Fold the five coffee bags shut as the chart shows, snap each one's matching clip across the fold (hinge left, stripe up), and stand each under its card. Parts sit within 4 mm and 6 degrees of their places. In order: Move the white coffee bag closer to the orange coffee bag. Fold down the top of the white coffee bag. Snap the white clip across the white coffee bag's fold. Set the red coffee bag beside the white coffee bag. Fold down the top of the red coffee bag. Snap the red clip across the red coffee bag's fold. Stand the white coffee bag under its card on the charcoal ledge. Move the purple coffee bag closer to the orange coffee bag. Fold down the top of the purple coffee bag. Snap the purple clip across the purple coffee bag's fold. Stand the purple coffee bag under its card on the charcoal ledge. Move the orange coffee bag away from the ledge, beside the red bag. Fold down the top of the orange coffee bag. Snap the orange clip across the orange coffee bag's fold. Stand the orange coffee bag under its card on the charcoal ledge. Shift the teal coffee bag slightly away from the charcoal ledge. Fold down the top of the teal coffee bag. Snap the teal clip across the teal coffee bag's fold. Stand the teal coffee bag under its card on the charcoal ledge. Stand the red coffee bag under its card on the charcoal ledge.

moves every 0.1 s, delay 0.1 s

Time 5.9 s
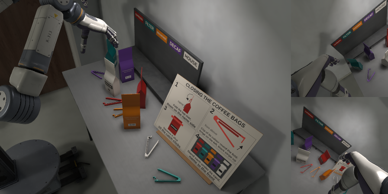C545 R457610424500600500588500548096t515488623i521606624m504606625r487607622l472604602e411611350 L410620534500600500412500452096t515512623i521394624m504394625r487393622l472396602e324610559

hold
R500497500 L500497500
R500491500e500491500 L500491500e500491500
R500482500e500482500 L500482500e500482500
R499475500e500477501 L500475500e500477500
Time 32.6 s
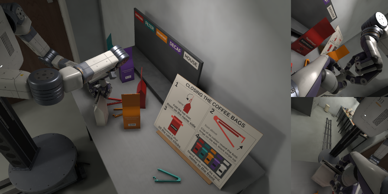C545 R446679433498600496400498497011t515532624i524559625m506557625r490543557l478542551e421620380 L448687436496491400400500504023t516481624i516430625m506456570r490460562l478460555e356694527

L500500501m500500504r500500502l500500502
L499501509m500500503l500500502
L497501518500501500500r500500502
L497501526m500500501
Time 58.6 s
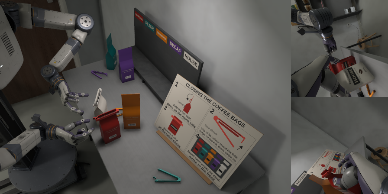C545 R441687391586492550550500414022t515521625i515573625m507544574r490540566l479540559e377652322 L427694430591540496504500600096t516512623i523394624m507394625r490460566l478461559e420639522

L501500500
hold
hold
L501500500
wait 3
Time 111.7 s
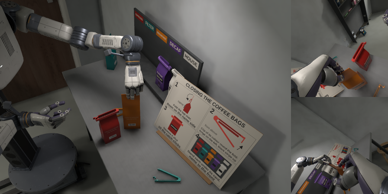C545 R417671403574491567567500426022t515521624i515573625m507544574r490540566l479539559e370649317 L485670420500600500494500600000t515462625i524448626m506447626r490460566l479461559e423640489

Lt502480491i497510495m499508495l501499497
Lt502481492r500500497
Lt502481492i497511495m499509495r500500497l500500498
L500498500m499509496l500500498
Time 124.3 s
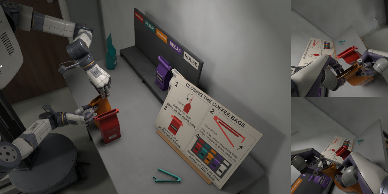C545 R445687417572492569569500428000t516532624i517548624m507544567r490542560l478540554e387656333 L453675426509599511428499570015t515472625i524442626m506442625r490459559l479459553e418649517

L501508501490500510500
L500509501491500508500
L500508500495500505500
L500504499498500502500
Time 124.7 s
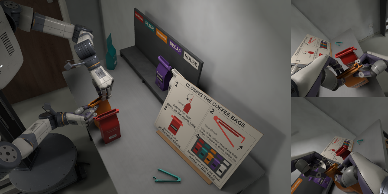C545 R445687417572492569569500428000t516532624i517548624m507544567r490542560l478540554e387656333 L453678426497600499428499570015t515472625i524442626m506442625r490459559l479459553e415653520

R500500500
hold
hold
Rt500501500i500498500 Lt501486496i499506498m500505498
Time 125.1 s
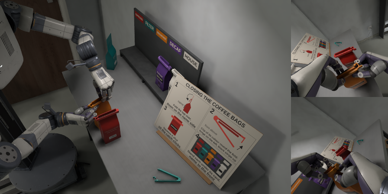C545 R445687417572492569569500428000t516532623i517548624m507544567r490542560l478540554e387656333 L452679425495600497428498570015t515472625i524442626m506442625r490459559l479459553e415654520

Rt501500500i500499500 Lt502479493i498509497m499509497r500499499
Rt500498500i500502500 Lt502475491i498511496m499511496r499499498l500500499
Rt500496500i500505500 Lt503475491i498512495m499512495l500499498
Rt499490500i498517500m500500502r500500502l500500501 Lr500499498
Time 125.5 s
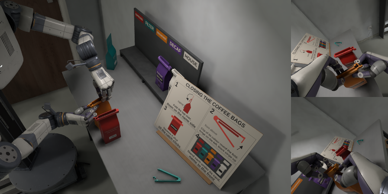C545 R445687417572492569569500428000t516531624i517549625m507544567r490542560l478540554e387656333 L452679425495600497428498570011t514469624i523443625m506442626r490458558l479459553e415654520

Rt499487501i498525500m500500505l500500502 Li498511496
Rt499493501i498519501m500500502r500500503 Lr500499499
Rt500498500m500500502
Rm499500504r500500502l501500502
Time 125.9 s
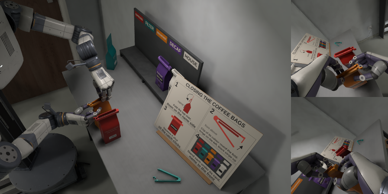C545 R445687418572492569569500428022t515520624i515571625m507544570r490541562l478540556e387656333 L452679425495600497428499570011t515469624i524443625m506443626r490457557l478458551e415654520

Rt500501500r500500502
Rm500500502r500500502
R498500499m500500501l500500501 Lt502482494i498508497m500509496
R489501492r500499501 Lt501494499i499503499m500503499
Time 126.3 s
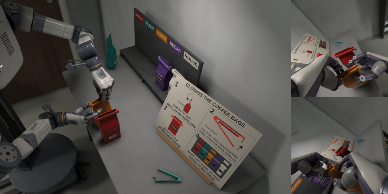C545 R445687418572492569569500428022t515521624i515573626m506543573r490541564l479540558e387656333 L452679425495600497428499570011t515469624i524443625m506443626r490457556l478458551e415654520

R478501484r500499501l500499501e489496487 Lt500501500i500499500m500499500
R467497475501498499500e481491478 Lt500503500i500497500m499497500
R461490472501496497500e474486471 Lt500504500i500495500m500495500
R456478475502496493500l501500501e472485472 Lt500516500i500483500m500481499r500502504l501502502
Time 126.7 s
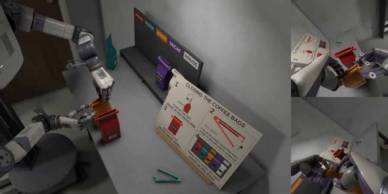C545 R437686412571491569570500428022t515521624i515573626m506543574r490540566l478539559e382654327 L453679425495600497428499570015t515472624i524442625m506441626r490457556l478458551e415654520

R455468481502498492500e474487478 L500498500t501530499i500477501m500474500r500501504l500501503
R463468490500502499500 L500489501t500534499i500464500m500470500r500502506l501502506
R474473496499505507500 L499479501500501500500t500525498i500468498m500469499r500500504e507486500
R487484499499504507500 L495476502501504496500t500513498m500479499l500500503
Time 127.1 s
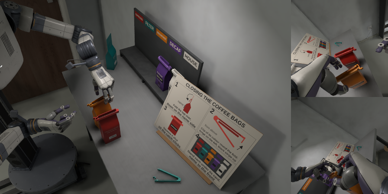C545 R419675403570487571571497430022t515521624i515573626m506543574r490540566l479539560e371649317 L452678425495600497428499570069t515499625i524416627m506414626r490459561l479460555e415653520

R496494500 L490480505503508490500r500500502l500500502
L484489508504514483500t500502500
L479497511505519478500i500499500
L477502513504522477500r500501501l500500501
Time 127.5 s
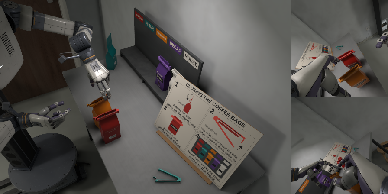C545 R416671403573492568568501427022t515521624i515573626m506543574r490540566l479539560e369647316 L449669427509600500437506578096t515512623i524395624m506394625r490459564l479460559e416649524

L478504514503524476500
L480506514501525477500r500501501
L482509513500525478500r500500501
L485513512500525478500
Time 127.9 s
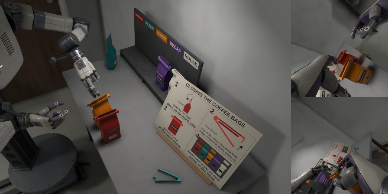C545 R416671403573492568569501427022t515521624i515573626m506543574r490540566l479539560e369647316 L441670433542591495471518594096t515512623i524394624m506394625r490460566l478461559e409650538

L488518510499525478500
L491523508499526478500
L494526507499526478500
L496528505499526478500
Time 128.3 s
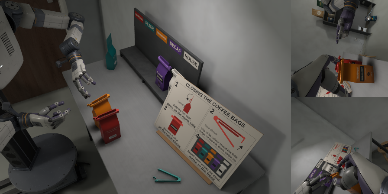C545 R416671403573492568569501427022t515521624i515573626m506543574r490540566l479539560e369647316 L437676436563573475513521597096t515512623i524394624m506394625r490460566l478460560e399650552

L499529503499526479500
L501529503500527480500
L503527503500526482500
L504521503501521486500
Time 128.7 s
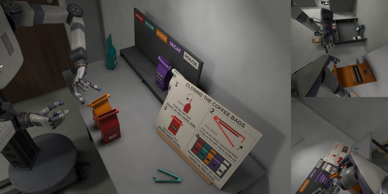C545 R416671403573492568568500427022t515521624i515573626m506543574r490540566l479539560e369648316 L436688437568552448554512583096t515512623i524394624m506394625r490460566l478460560e400639557

L502515503501515490500
L500508501501508495500
hold
hold
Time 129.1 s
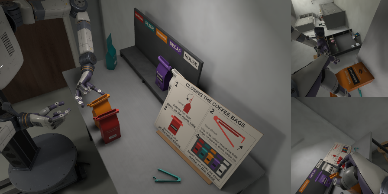C545 R416671403573492568568501427022t515521624i515573626m506543574r490540566l479539560e369648316 L436694438562542434573501569096t515512623i524394624m506394625r490460566l478460560e408628552

hold
L508506492500501499500
L515511484
L519514479
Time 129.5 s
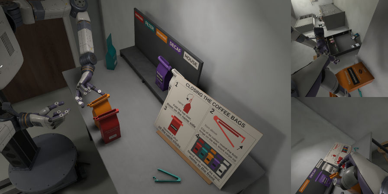C545 R416671403573492568569501427022t515521624i515573626m506543574r490540566l479539560e369648316 L437695437562541433573500568096t515512623i524394624m506394625r490460566l478460560e409628550

L519514479
L518512480
R499500500 L516510483
L510506490
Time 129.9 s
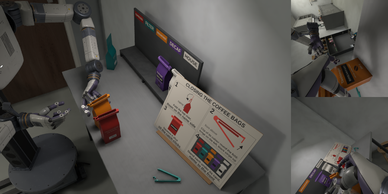C545 R416671403573492568568501427022t515521624i515573626m506543574r490540566l479539560e369648316 L445701428562541433574500568096t515512623i524394624m506394625r490460566l478460560e415632540

hold
L500500500
hold
Lt500495501i500508501m500505500
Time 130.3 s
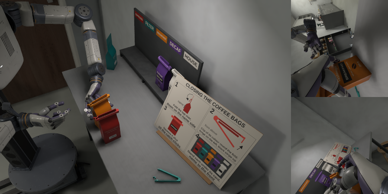C545 R416671403573492568569501427022t515521624i515573626m506543574r490540566l479539560e369648316 L448702425562541433573500568096t515512623i524394624m506394625r490460566l478460560e416633537

Li500509501
Lt500496501i500507501m500505500
Lt500493500i500505500m500505500
Li500505500m500505500
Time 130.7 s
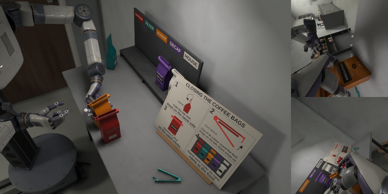C545 R416671403573492568569501427022t515521624i515573626m506543574r490540566l479539560e369648316 L448702425562541433573500568092t515508624i524403625m506398625r490460566l478460560e416633537

Lt500495500m500505500
Lt500494500i500499500m500505500
Lt500498500m500505500
L500500500m500505500
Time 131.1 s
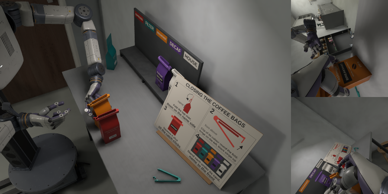C545 R416671403573492568569501427022t515521624i515573626m506543574r490540566l479539560e369648316 L448702425562541433573500568081t515501624i524406625m506405625r490460566l478460560e416633537

Lt500494500i500503500m500502500
Lt500484501i499508501m500506500r500500498l501500498
Lt501475500i499512501m500510500r500500497
Lt501474500i499512501m500512500l501500497
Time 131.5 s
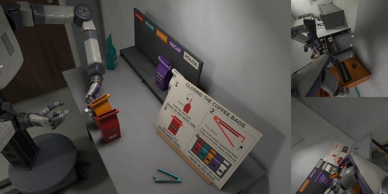C545 R416671403573492568569501427022t515521624i515573626m506543574r490540566l479539560e369648316 L448702425562541433573500568077t515498624i524406625m506406625r490460565l479460559e416633537

Lt501475499i499513500m500513499r500500497
Lr500500497l500500498
Lr500500497l500500498
Lr500500497l500500498
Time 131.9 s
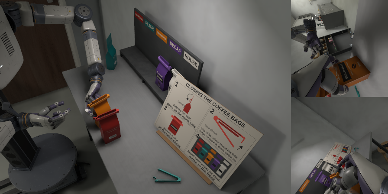C545 R416671403573492568569501427022t515521624i515573626m506543574r490540566l479539560e369648316 L448702425562541433573500568069t515494625i523410625m506410625r490460561l479460556e416633537

L500498500
L500488500t501477498i500513500m500513499r500499497l500499498
L502477502500498499500
L508472511500494499500
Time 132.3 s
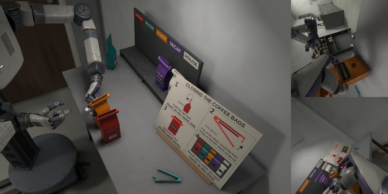C545 R416671403573492568569501427022t515521624i515573626m506543574r490540566l479539560e369648316 L448699425562541433573500568064t516491625i524412625m506412625r490460558l479460553e416632537

L514475523500489500500t500478497r500499498l500499498
L522482535499483500500
L528488543499478500500
L532491548500476500500t499479497r499498499
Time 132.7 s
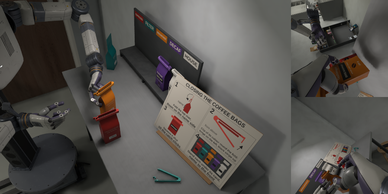C545 R416671403573492568569501427022t515521624i515573626m506543574r490540566l479539560e369647316 L455691436574541446559500581062t516490625i524413626m506413625r490459556l478459551e411631547

L532491547500476499500
L532492547500476499500
L532492549500475500500
L533491549500475499500
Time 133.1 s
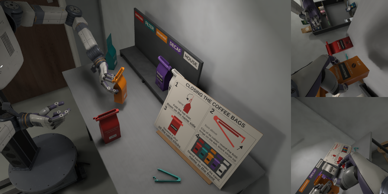C545 R416671403573492568569501427022t515521624i515573626m506543574r490540566l479539560e369647316 L470687457588541475528500596061t516489625i524413626m506413625r490457556l478458551e395644559

L533492548500476499500
L534492547500475499500
L534492546500475499500
L533492546500475499500
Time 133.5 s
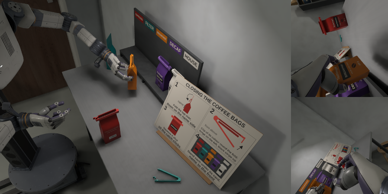C545 R416671403573492568569501427022t515521624i515573626m506543574r490540566l479539560e369647316 L484684479591541507493499600061t516489625i524413626m506413625r490457556l478458551e386654561

L534492547500476499500
L533494544500478499500
L531497538500480499500
L528503528500487500500
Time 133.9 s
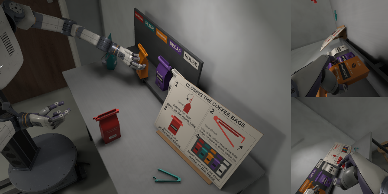C545 R416671403573492568568501427022t515521624i515573626m506543574r490540566l479539560e369647316 L497682500584541536461499592061t516489625i524413626m506413625r490457556l478458551e385660557

L524508518500494500500
L521510512500498499500
L518510509
L511506505
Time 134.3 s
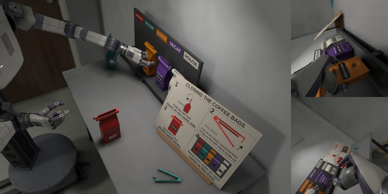C545 R416671403573492568568501427022t515521624i515573626m506543574r490540566l479539560e369648316 L507685508580541544452499588061t516489625i524413626m506413625r490457556l478458551e389662553

hold
hold
hold
hold
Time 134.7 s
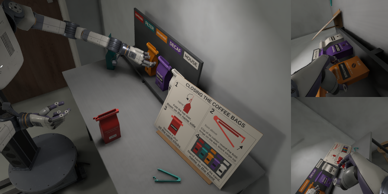C545 R416671403573492568569501427022t515521624i515573626m506543574r490540566l479539560e369648316 L509686509580540544452500588061t516489625i524413626m506413625r490457556l478458551e390662552

L499504501500500499500
L499509501501500498500
L499510501
L499506500
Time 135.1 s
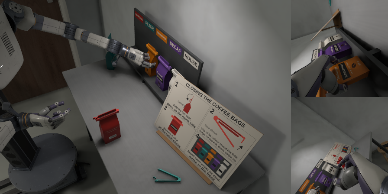C545 R416671403573492568569501427022t515521624i515573626m506543574r490540566l479539560e369648316 L509689509581539544452500588061t516489625i524413626m506413625r490457556l478458551e389664551

hold
L499501499
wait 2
L500501500t499485499i499509500m500508499
Lt500495500i500503500m500503500
Lt500501500i500499500m500499500
Lt500503500i500497500m500497500
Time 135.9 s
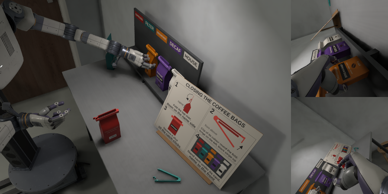C545 R416671403573492568568501427022t515521624i515573626m506543574r490540566l479539560e369647316 L509690509581538544452500588062t515490625i524413626m506413625r490457556l478458551e388665550

Lt500504500i500495500m500495500
Lt500518499i500483499m500483500r500502504l500501504
Lt501521497i500484498m500482499r500501504l500501503
Lt500515497i500490498m500488499r500502507l501502506
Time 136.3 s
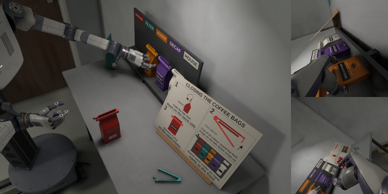C545 R416671403573492568569501427022t515521624i515573626m506543574r490540566l479539560e369648316 L509690509581539544452500588079t515498625i524404626m506405626r490458556l478459552e388665551

Lt500505499i500499500m500497500r500500504l500500503
Lr500500503l500500503
Lr500500502l500500502
Lr500500502
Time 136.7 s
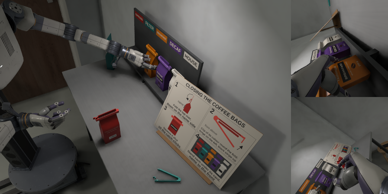C545 R416671403573492568569501427022t515521624i515573626m506543574r490540566l479539560e369648316 L509690509581539544452500588096t515513623i524395624m506393625r490459563l478460557e388665551

Lr500500502
Ll501500501
L499499499r500501501
L493496496r500501501l501501501
L485493492e494500506
